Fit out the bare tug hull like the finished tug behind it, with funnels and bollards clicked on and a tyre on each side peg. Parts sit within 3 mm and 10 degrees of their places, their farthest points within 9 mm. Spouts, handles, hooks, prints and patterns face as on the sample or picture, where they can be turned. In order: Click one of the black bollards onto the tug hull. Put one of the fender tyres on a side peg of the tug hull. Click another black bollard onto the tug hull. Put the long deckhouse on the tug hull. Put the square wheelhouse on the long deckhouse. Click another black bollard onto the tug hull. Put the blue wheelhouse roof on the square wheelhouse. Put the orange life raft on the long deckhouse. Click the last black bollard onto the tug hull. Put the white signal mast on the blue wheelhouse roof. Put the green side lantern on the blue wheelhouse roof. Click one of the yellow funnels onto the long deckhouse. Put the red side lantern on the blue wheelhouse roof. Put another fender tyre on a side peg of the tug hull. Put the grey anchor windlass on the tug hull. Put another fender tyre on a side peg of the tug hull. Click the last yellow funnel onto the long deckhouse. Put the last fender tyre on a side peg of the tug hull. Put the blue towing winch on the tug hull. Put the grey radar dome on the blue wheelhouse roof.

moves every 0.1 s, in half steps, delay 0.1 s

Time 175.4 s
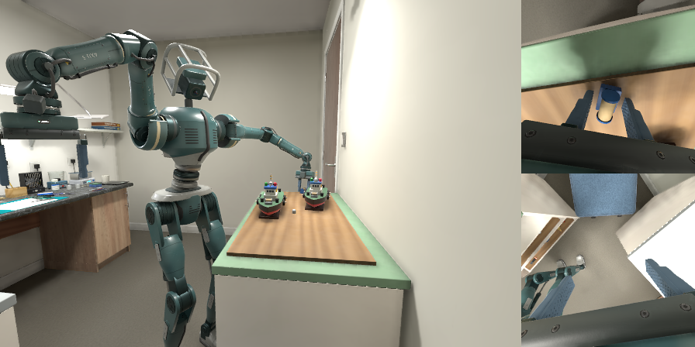C508 R390522370500600500438500421110e409434435 L567580614489598482585500447045e507490633

L500500500500500500460
L500500500500500500464
hold
hold
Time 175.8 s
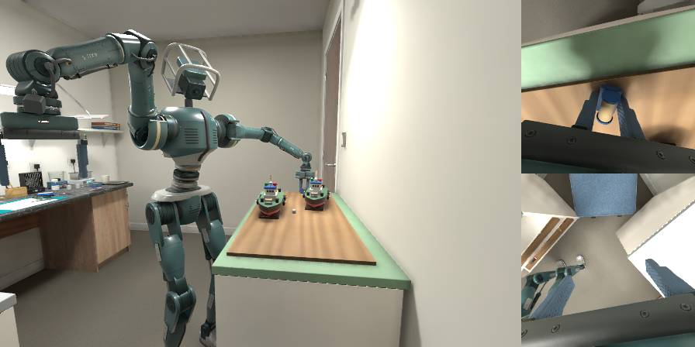C508 R390522370500600500438500421110e409434435 L567580614489598482585500447030e508490633

hold
hold
L497480497
L491460488500502500500
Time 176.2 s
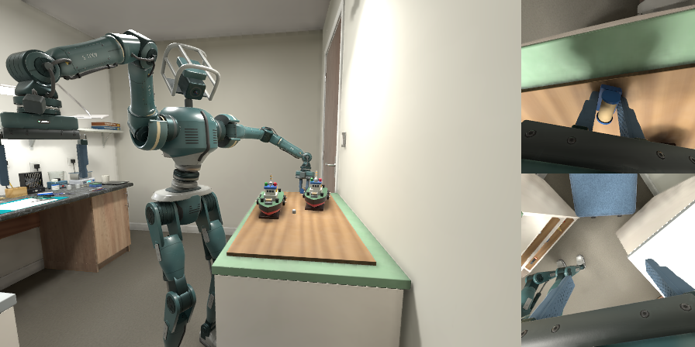C508 R390522370500600500438500421110e409434435 L567580614489598482585500447029e508490633

L476452463499512498500
L459456440501522498500
L449462425501530498500
L443468418502534499500
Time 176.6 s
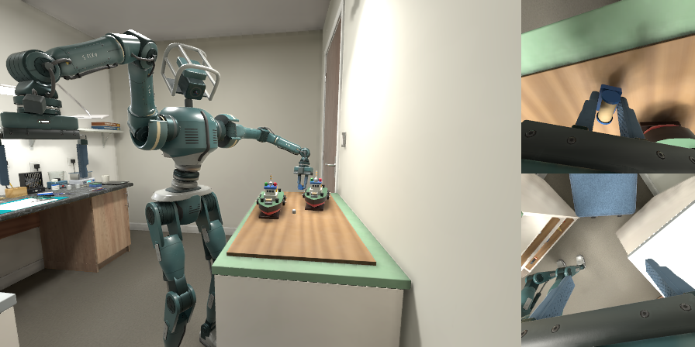C508 R390522370500600500438500421110e409434435 L560570605489598484578499438029e500490639

L444474420502534499500
L447478423502536499500
L448480427500536500500
L449480426500538500500
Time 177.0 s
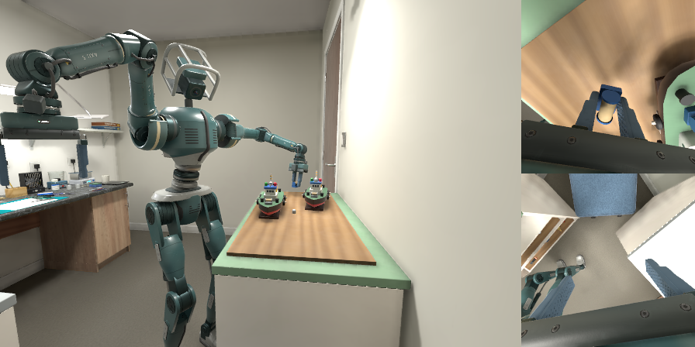C508 R390522370500600500438500421110e409434435 L549565588486598489560499420029e500490639

L451480430501536502500
L452480430501536502500
L451480432501536502500
L451480430501536502500
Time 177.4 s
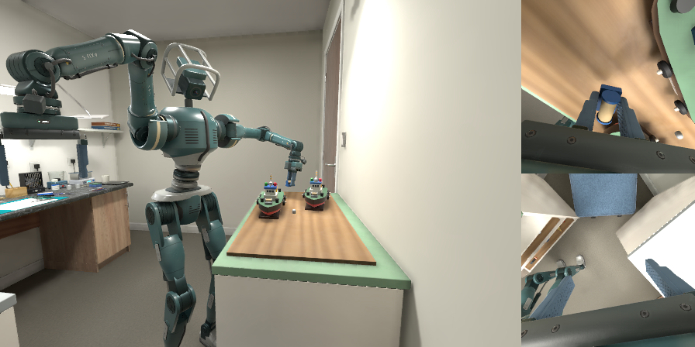C508 R390522370500600500438500421110e409434435 L540561575484598493539500408029e504489636

L450478428499536502500
L449478425499538502500
L446480421499536502500
Re500500500 L443486418499534502500e553486436
